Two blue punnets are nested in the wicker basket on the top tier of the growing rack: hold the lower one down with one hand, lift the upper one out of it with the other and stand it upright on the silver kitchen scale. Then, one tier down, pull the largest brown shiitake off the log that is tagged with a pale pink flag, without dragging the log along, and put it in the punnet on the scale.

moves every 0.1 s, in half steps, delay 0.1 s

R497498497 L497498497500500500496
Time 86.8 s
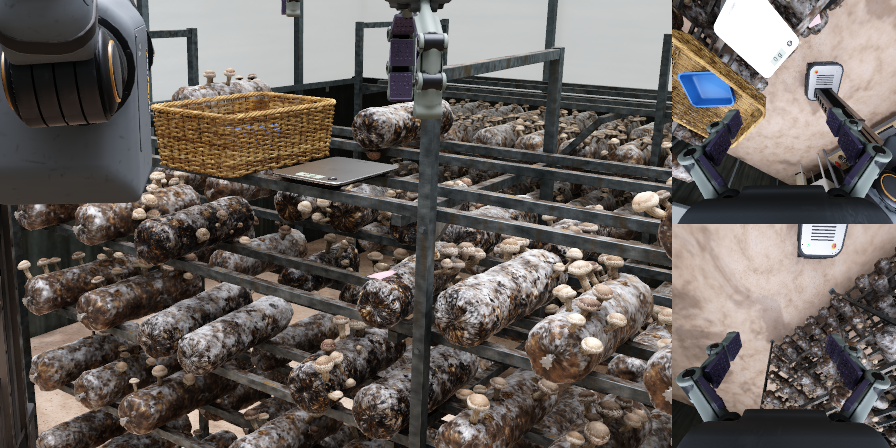C515 R517525449500600500487500599106e439458428 L479511652500600500513500401106e404481638

L496498506503496497500
L494496518506492493485
L495496541514484486500
L497498566519474479480
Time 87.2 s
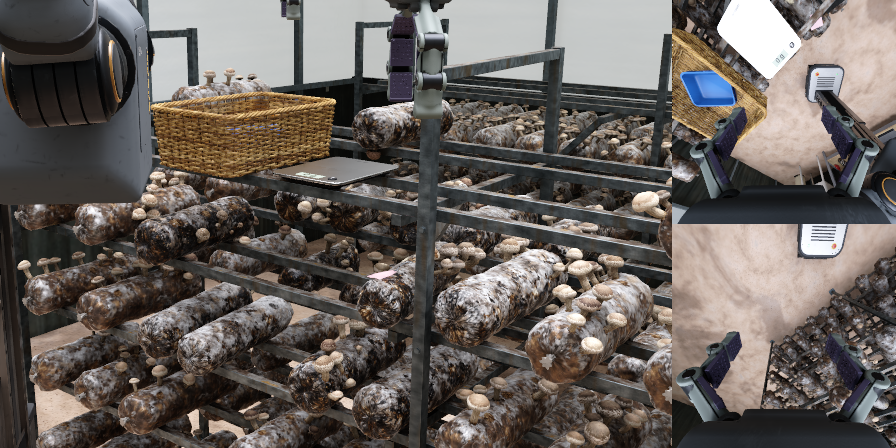C515 R517525449500600500487500599106e439458428 L479510655503600503517502401091e403484639

L504502594528464473500
L511508617533454469475
R498500501 L520520632535448468500
L527534640533442471478
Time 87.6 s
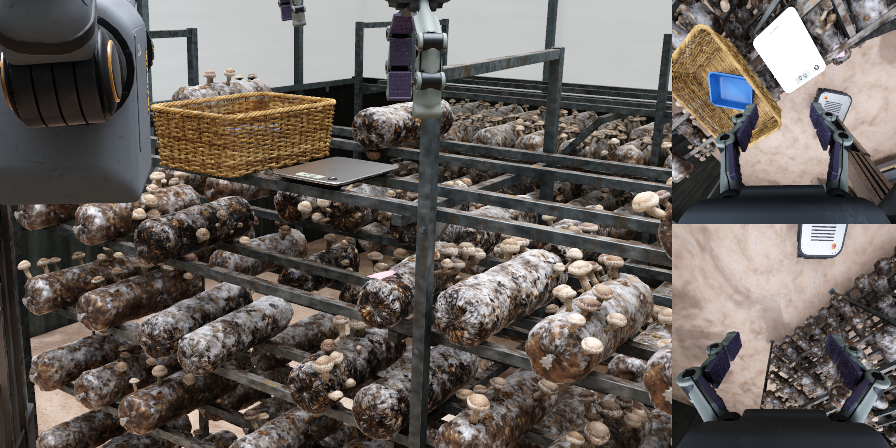C515 R517525449500600500487500599106e439458428 L480511671516597520539512409061e403498646

L531550639531438476500e565618532
L531564639527434482477e553584519
L518574633523430486500e534544508
L505578628520430490500e503478497
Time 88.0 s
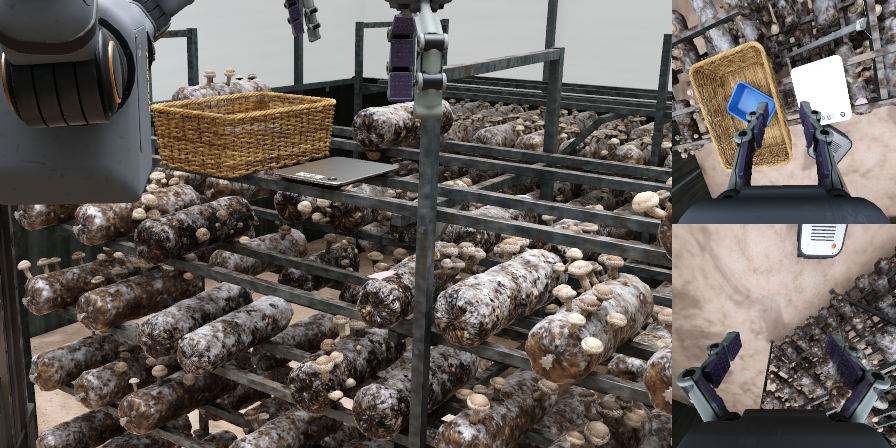C515 R518525449500600500487500599106e439458428 L486521694517591539569517429033e412514650

L489578621513428490491e493424488
L474574617507424491500
L463564610500422489494
L453556597492420490500
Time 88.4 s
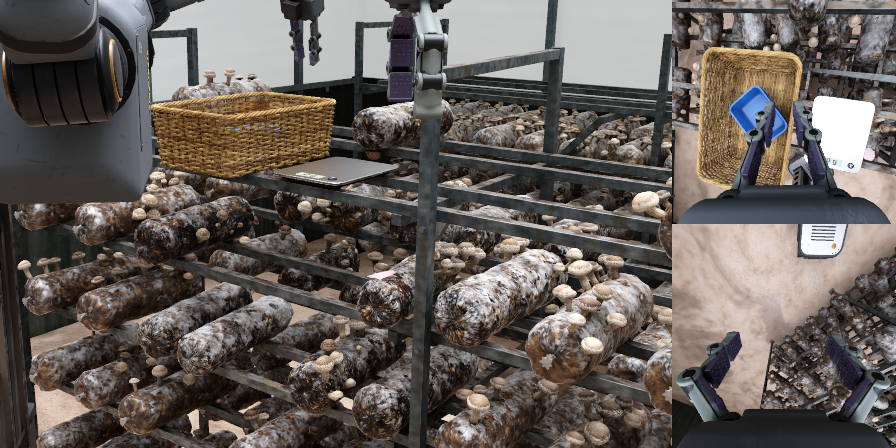C515 R517525449500600500487500599106e439458428 L483534713503589546592516463022e412501648

L448548580482424494500
L445544555476430499500
L449544530472442501500
L459552506474454504500
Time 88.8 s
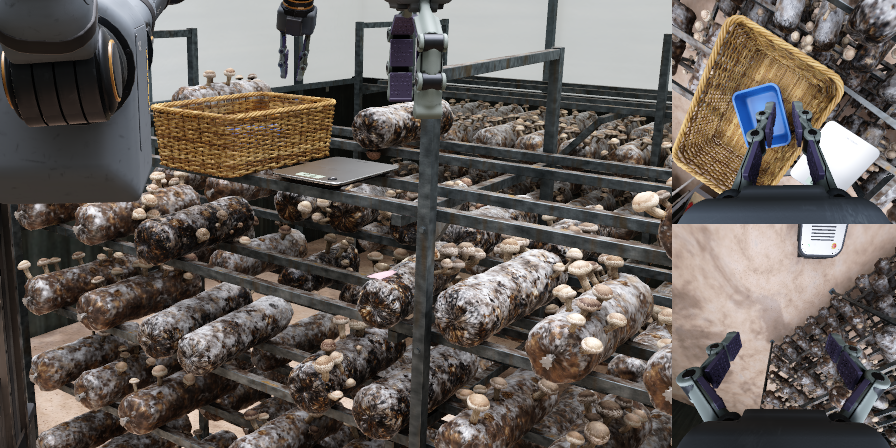C515 R518525449500600500487500599106e439458428 L475543724487594533599513500022e428492644

L466564492476468505500
L476572488483478505500
L483570490488488503500
L490558491
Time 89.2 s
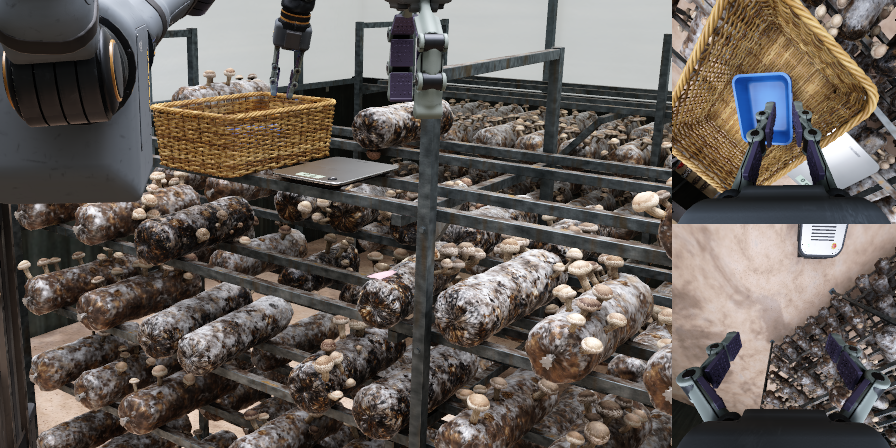C515 R517525449500600500487500599106e439458428 L471554724481596519598517513022e437498644

L493540494
L496520495
hold
hold
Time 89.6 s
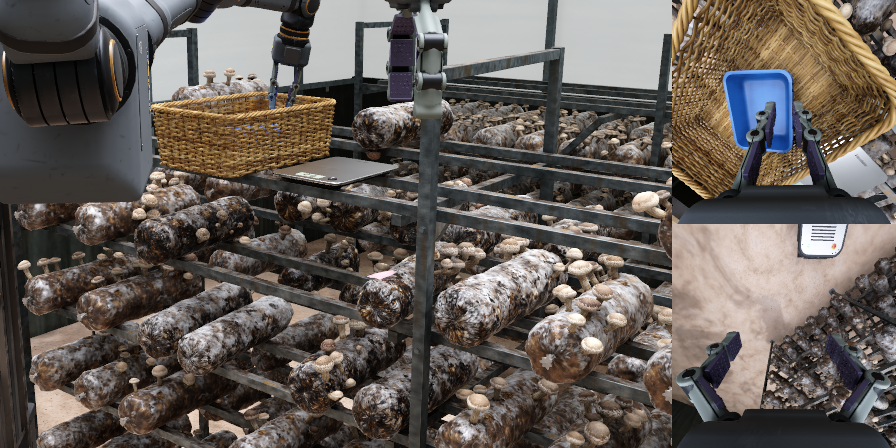C515 R517525449500600500487500599106e439458428 L470559724480596518598517514022e437500645

L498498494
hold
L498498494
L498498486496500500500
L501500471491498499500
L505508455487498499500
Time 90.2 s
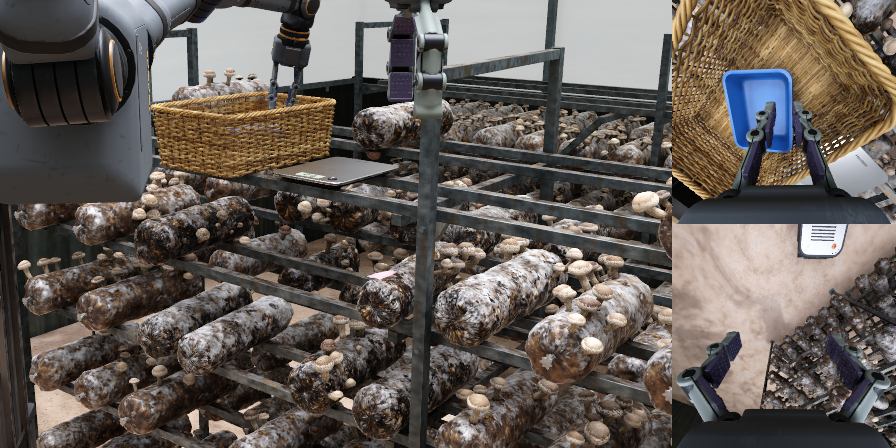C515 R517525449500600500487500599106e439458428 L470559723481597517598517514022e436499645

L506518446484496498500
L504534453486498497500
L500546470
L500556485
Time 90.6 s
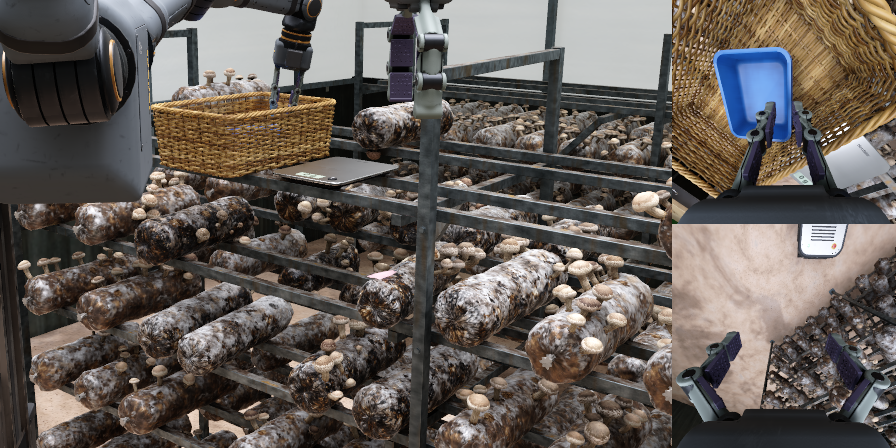C515 R517525449500600500487500599106e439458428 L472563716481598509597517514022e434499645

L497558493
L498552496
L497540497
L497524497
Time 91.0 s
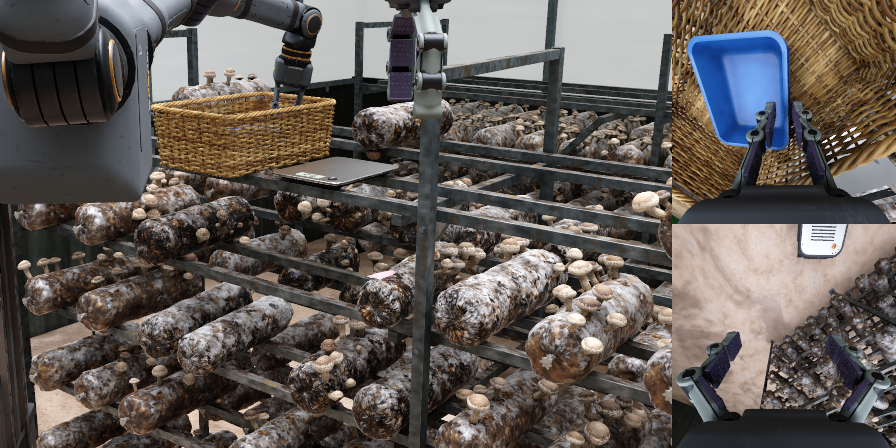C515 R517525449500600500487500599106e439458428 L472572715481598508598518513022e434502646

hold
hold
L496498495500500500478
hold
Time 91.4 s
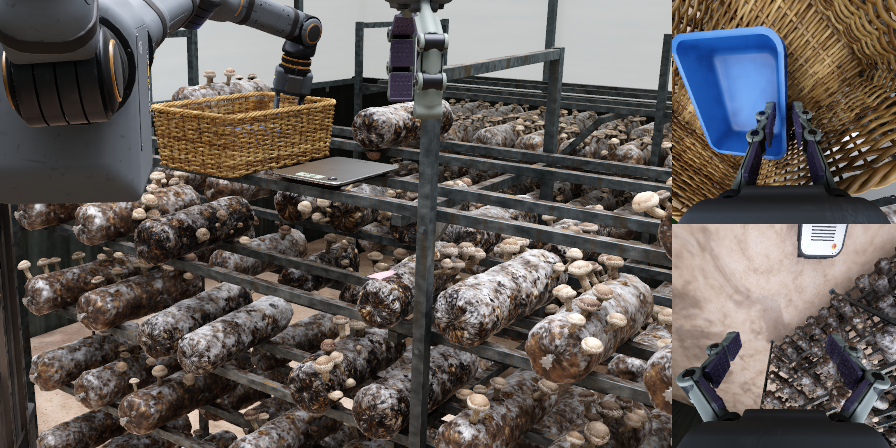C515 R517525449500600500487500599106e439458428 L472575715481598508598517513022e434503646

hold
L498496496
hold
hold
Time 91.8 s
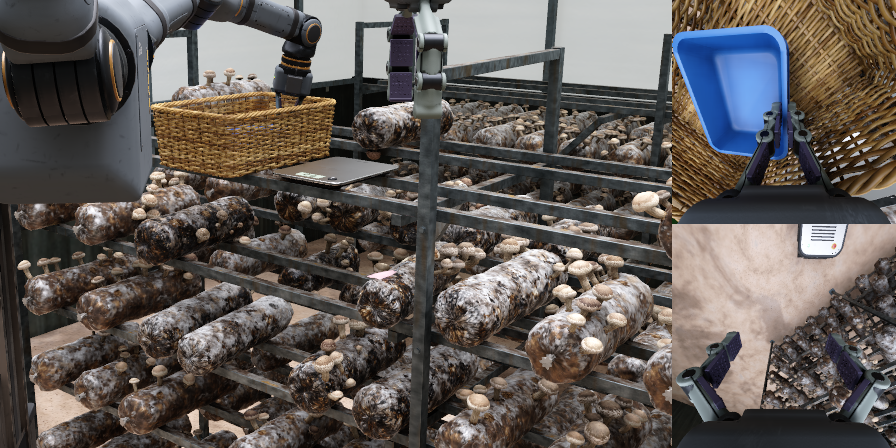C515 R517525449500600500487500599106e439458428 L472575715481598508598518513005e435503646

hold
hold
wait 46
L495494493
hold
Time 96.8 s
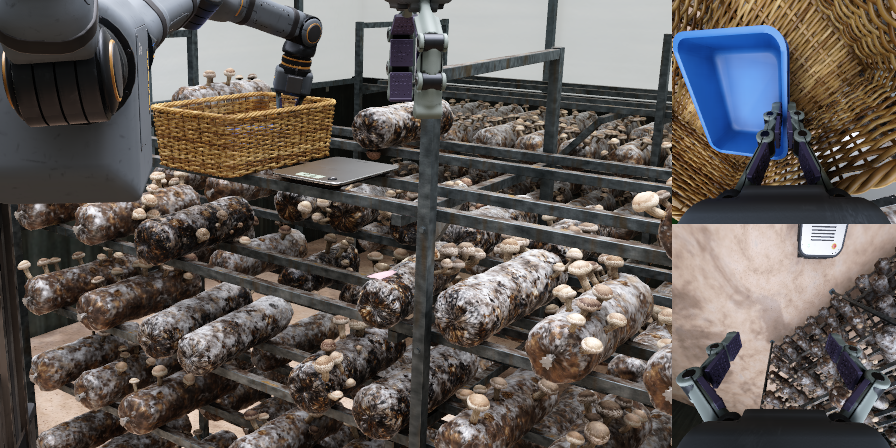C515 R517525449500600500487500599106e439458428 L472575715481598508598518513004e434503646

L495494493
hold
hold
hold
R492504497504500500500 L498484494
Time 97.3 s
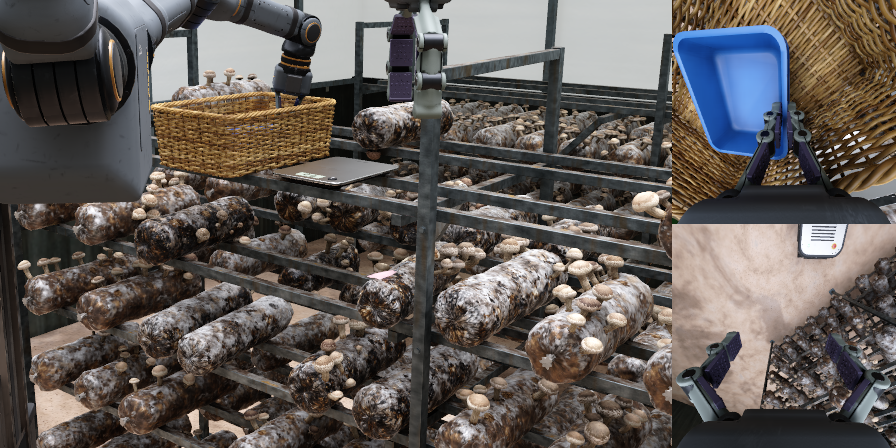C515 R517525449500600500487500599106e439458428 L472574715481598508598517513004e434502646

R487510499512502502500 L498470494
R479520502522504506500 L498442496
R476532504532506509500 L498418496
R472544511542506513500 L496390495
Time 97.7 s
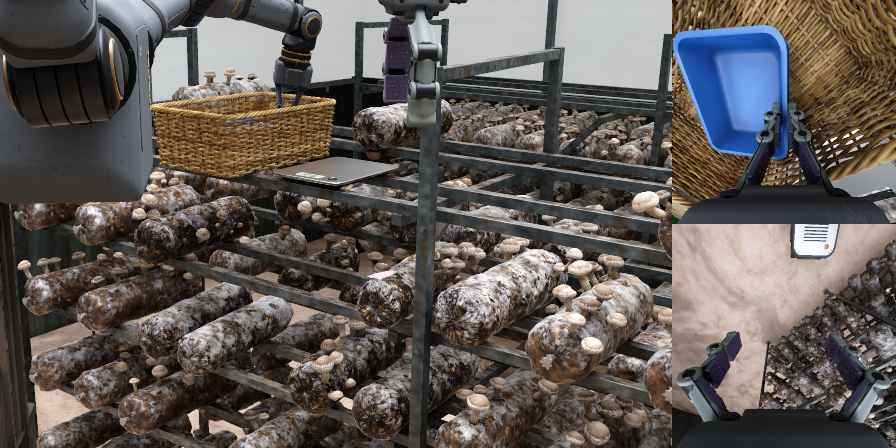C515 R515528450498600509489491599106e439463420 L472568715482598508598517513004e433500646

R473556518550508516500 L498372494
R475562528553508519500 L505364485500506500500
R476568536555508523500 L516368476498514501500
R481570543551508524500 L534386458494528500500
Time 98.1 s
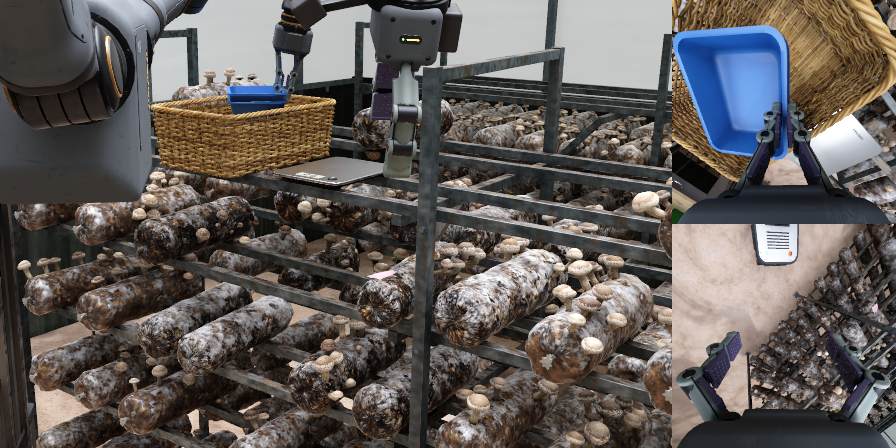C515 R512537454490593537496463593106e442487402 L473548714482598508598517511004e434494643

R484570545549508525500 L547406442491540499500
R490572550546508527500e536698472 L562428418488556498500
R492574555546510528500e534676493 L572444397486570497500
R495576561545512531500 L574462376485578495500
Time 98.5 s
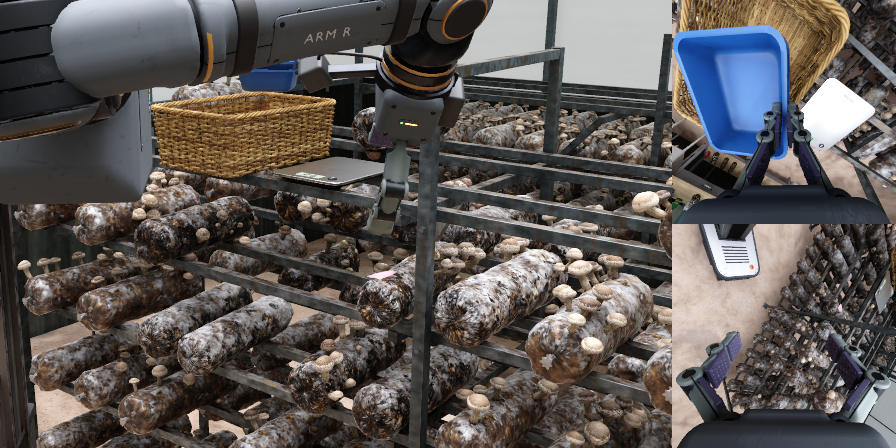C515 R511549462480577560507440580106e448518395 L482535703484598508597517484004e434486640

R498574564546512533500 L571478363482582494500
R505570569544512534500 L562492351484584492500
R512564577540512535500 L554504342483584490500
R521558587537512537500 L544514335482584488500
